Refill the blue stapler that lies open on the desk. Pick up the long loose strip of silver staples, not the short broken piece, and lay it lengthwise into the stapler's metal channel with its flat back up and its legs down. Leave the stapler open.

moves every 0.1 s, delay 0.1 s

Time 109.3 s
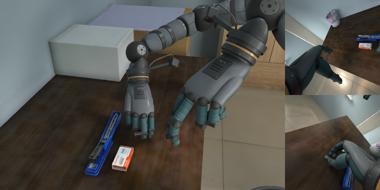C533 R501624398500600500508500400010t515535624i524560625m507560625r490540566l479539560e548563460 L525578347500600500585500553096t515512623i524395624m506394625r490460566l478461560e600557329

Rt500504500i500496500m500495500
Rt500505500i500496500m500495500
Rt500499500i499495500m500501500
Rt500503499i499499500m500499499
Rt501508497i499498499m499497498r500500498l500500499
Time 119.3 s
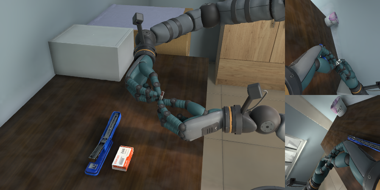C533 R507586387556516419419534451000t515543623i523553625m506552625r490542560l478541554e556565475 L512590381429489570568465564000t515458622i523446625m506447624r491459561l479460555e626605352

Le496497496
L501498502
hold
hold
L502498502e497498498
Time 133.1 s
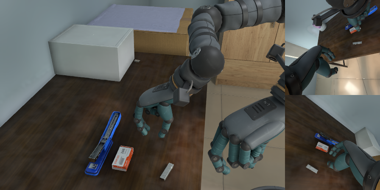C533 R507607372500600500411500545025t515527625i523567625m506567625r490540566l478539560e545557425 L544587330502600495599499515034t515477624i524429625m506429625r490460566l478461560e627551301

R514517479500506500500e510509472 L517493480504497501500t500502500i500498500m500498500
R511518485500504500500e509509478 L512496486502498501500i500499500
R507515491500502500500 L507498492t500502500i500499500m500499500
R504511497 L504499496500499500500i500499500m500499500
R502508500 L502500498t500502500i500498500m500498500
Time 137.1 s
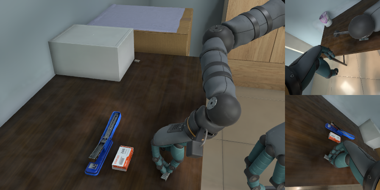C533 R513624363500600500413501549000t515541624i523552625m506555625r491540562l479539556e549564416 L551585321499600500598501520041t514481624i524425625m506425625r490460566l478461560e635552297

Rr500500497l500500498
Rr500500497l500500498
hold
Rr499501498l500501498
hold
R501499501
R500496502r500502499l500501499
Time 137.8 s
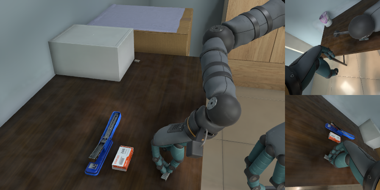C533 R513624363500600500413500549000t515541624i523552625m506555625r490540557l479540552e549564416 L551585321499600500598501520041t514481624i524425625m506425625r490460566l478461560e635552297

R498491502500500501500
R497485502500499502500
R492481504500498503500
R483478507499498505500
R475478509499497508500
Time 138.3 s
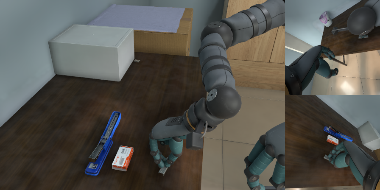C533 R510617364497600500412497548000t515541623i523552625m506555625r490542556l478541551e547561419 L551585321499600500598501520041t514481624i524425625m506425625r490460566l478461560e635552297

R468480511499495510500
R462484513498494511500e494490514
R460488514498494512500
R459492514498494512500
R458496513497494512500
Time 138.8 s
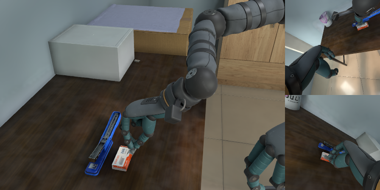C533 R489608370478597496410481539000t515541623i523552625m506555625r490542556l478541551e544557427 L551585321499600500598501520041t514481624i524425625m506425625r490460566l478461560e635552297

R463502511497495511500
R470506509498497508500
R479508506499498505500
R488509503
R496508500
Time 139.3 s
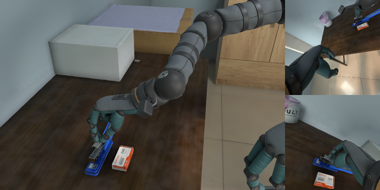C533 R471610375464593491411469534000t515541623i523552625m506555625r490542556l478541551e545560429 L551585321499600500598501520041t514481624i524425625m506425625r490460566l478461560e635552297

R500506500
R501503500
R502501500500500501500
hold
hold
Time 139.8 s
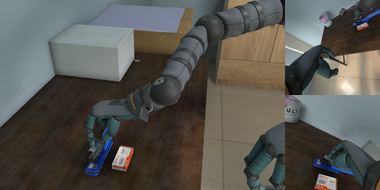C533 R471613374464593491411469533000t515541623i523552625m506555625r490542556l478541551e545561428 L551585321499600500598501520041t514481624i524425625m506425625r490460566l478461560e635552297

hold
R501499501
hold
R500500501500500497500
R500501500501499494500
R501502499
R503502499
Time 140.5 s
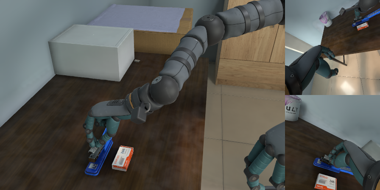C533 R470613374469595491409473533000t515541623i523552625m506555625r490542556l478541551e545561426 L551585321499600500598501520041t514481624i524425625m506425625r490460566l478461560e635552297

R503503500500500499500
R502503501
R502502500500500500500
R503501500500500500500
R502501501499499496500
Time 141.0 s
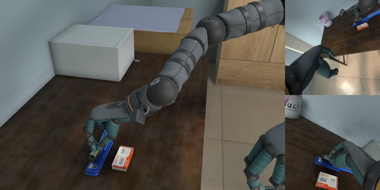C533 R471615374470595491409474532000t515541623i523552625m506555625r490542556l478541551e546561425 L551585321499600500598501520041t514481624i524425625m506425625r490460566l478461560e635552297

R500501501498498491500
R498500501497498489500
R498500501497498490500
R499500501498498492500
R500501501498499494500
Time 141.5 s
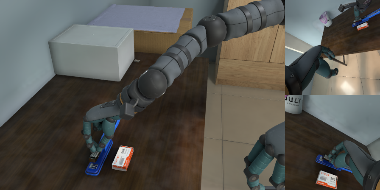C533 R470616374486598487405490530000t515541623i523552625m506555625r490542556l478541551e546560423 L551585321499600500598501520041t514481624i524425625m506425625r490460566l478461560e635552297

hold
hold
hold
Rt501508497i499498499m500496498r500501500
Rt501501499i500503500m500500499r500499502l501499503
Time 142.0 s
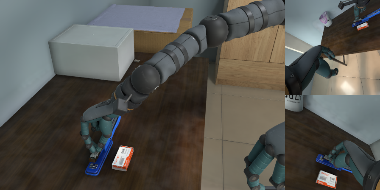C533 R470616373490598485405494530000t515541623i523552625m506556625r490542556l478541551e546560422 L551585321499600500598501520041t514481624i524425625m506425625r490460566l478461560e635552297

Rt500493501i501508501m500505500r500498507l501498507
R502500502t500489501i501510501m500506500r500498508
Rt500488502m500506501
Rl500500502
Rt500498500r500500502
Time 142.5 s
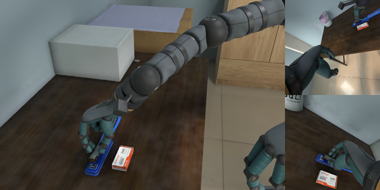C533 R470617373490598485405494530017t515530625i524562625m506563625r490540565l479539559e546560422 L551585321500600500598501520041t514481624i524425625m506425625r490460566l478461560e635552297

Rl500500501
R502496501t500498500i500503500m500503500
R502493501
R503486501501500499500t500495500i500505500m500505500
R504479501502500498500i500504500m500504500
R506469501504500497500t500496500i500504500m500504500e500482494
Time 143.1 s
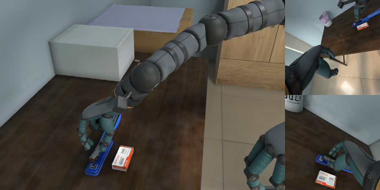C533 R470612374491599486405495530025t515527624i524567625m506567625r490540566l479539559e545557422 L551585321499600500598501520041t514481624i524425625m506425625r490460566l478461560e635552297

R510461502507500496500t500495500i500505500m500505500e500477491
R513458501508500495500e502475488
R514463502507500495500t500494500i500506500m500505500
R512472503505500496500i500503500
R510481502503500497500t500493500i500506500m500506500
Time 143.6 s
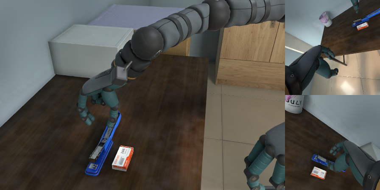C533 R475593375498600498405499530039t515520624i524575625m506574625r490540566l479539559e545545420 L551585321499600500598501520041t514481624i524425625m506425625r490460566l478461560e635552297

R507489501
R504495501501500500500
hold
hold
hold
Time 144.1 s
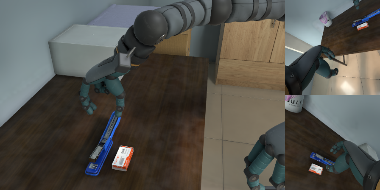C533 R477589375500600501405500530050t514514624i524579625m506579625r490540566l479539559e545544420 L551585321499600500598501520041t514481624i524425625m506425625r490460566l478461560e635552297

hold
hold
R503499501
hold
hold
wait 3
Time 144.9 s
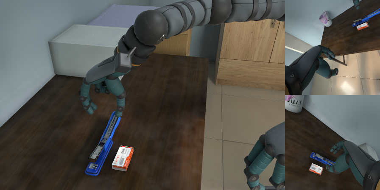C533 R477589375500600501405500530050t514514624i524579625m506579625r490540566l479539559e545544420 L551585321499600500598501520041t514481624i524425625m506425625r490460566l478461560e635552297

hold
hold
hold
hold
hold
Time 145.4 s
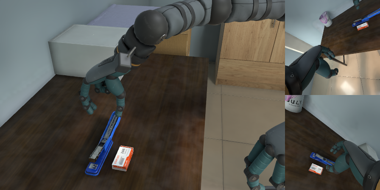C533 R477589375500600501405500530050t514514624i524579625m506579625r490540566l479539559e545544420 L551585321499600500598501520041t514481624i524425625m506425625r490460566l478461560e635552297

done
